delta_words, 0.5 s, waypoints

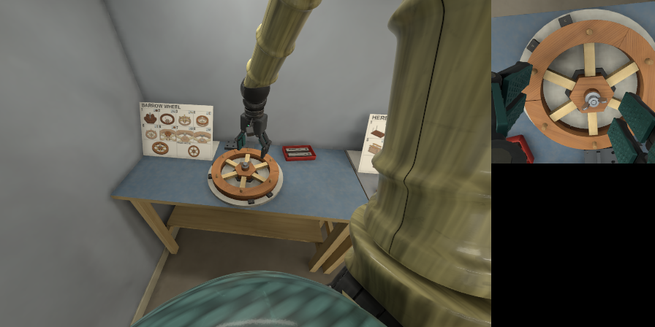R 27 416 532, 0 100 1, -88 -1 48, 89. Base. Head -24 43. Camera 647, 0 68 73, 100 0 0

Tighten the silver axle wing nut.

R right 5 near 15 tipnear 1 ccw 9 open 1 B500500500 E501500
